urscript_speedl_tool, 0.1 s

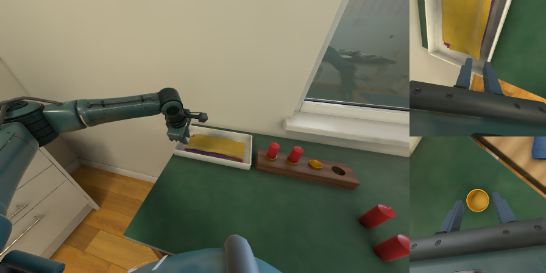R 783 438 285, 38 88 29, 59 1 -81, 54. L -74 373 454, 11 93 36, -25 38 -89, 21. Base. Camera 481, 0 62 78, 100 0 0

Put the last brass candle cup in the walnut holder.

speedl(in_tool([-0.001, -0.003, 0.028, 0.00, 0.00, 0.00]), a=5) # right
rq_move(130) # right
speedl(in_tool([0.000, 0.000, 0.000, 0.00, 0.00, 0.00]), a=5) # left
rq_move(206) # left
set_base([0.000, 0.000, 0.00])
